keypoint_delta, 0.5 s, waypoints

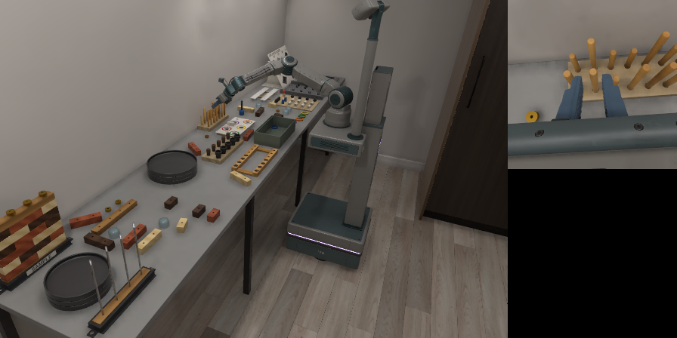R -212 822 2217, -65 71 28, 40 0 92, 22. Base. Camera 980, 2 50 87, 100 -3 0

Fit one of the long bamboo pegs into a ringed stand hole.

R470587514499499500499500500 B500500500
